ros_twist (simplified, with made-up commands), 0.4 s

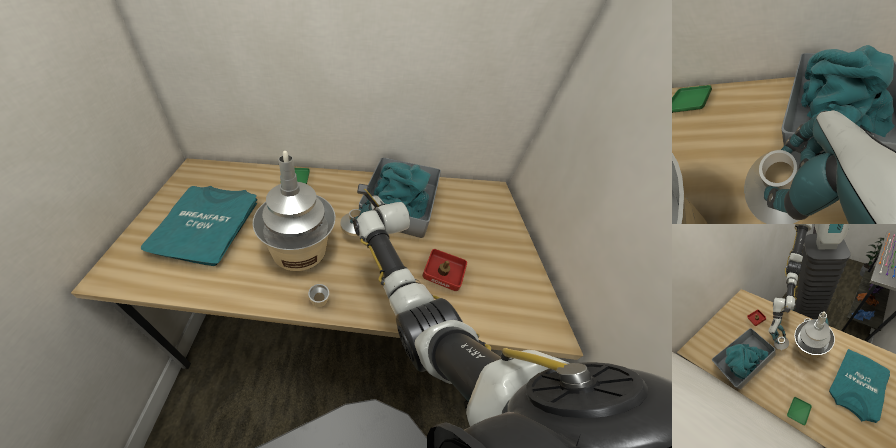R 659 -358 98, 49 42 -77, 64 -77 0, 24, tips 15 19 124, 15 72 125, 6 45 63, -10 43 56, -22 42 51. Base. Head -23 46. Camera 67 -36 751, 64 -27 -72, -39 -92 0

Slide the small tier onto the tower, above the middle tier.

twist: {linear: {x: -0.008, y: 0.003, z: 0.112}, angular: {x: 0.00, y: 0.00, z: 0.05}}
gripper: {position: 0.008}
thumb: {thumb_x: 0.000, thumb_y: 0.000, thumb_z: 0.000}
index: {index_x: 0.000, index_y: 0.000, index_z: 0.000}
middle: {middle_x: 0.000, middle_y: 0.000, middle_z: 0.000}
ring: {ring_x: 0.000, ring_y: 0.000, ring_z: 0.000}
little: {little_x: 0.000, little_y: 0.000, little_z: 0.000}
cmd_vel: {linear: {x: 0.000, y: 0.000}, angular: {z: 0.000}}
head: {pan: 0.00, tilt: 0.00}
